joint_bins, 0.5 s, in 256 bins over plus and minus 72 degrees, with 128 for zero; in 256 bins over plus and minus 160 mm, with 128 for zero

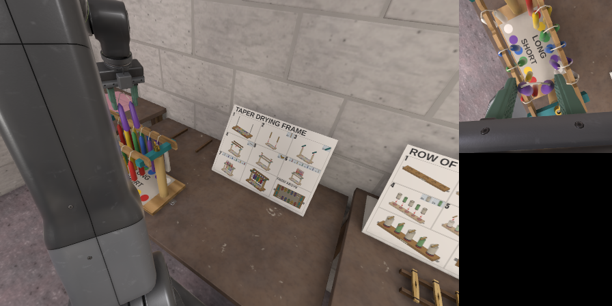R joints -59 24 79 3 64 -13, 375 417 355, 8 22 -97, 94 -33 0, 47. Torso joints 448. Base. Camera 34 -147 649, 69 39 -61, 54 -84 8

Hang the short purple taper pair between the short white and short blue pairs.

118 138 121 142 113 102 106 128 128 128 128
